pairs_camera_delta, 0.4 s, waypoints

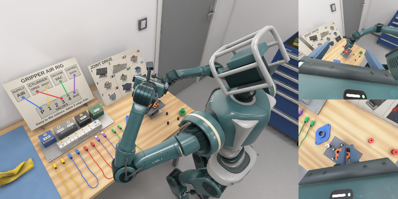R 20 -23 1282, -55 55 63, 7 -71 70, 13. L 14 -81 828, 15 -33 93, 94 35 -3, 110. Base. Camera 1818, 2 -70 -71

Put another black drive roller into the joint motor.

R: position x=+0 y=+10 z=+10 rotation rx=-0.2 ry=-0.4 rz=+0.0 grip=-13 | L: position x=+0 y=+1 z=+0 | base forward=-1 left=+0 turn_left=+0.0
